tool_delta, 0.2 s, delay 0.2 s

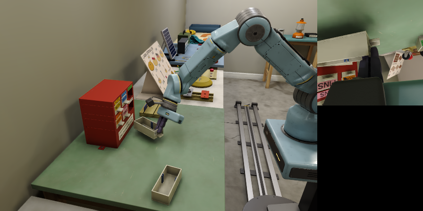R -3 494 777, -40 82 -41, 72 0 -70, 2. Base. Camera 552, 0 45 89, 100 1 0

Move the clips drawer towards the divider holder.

R545475489503500503498
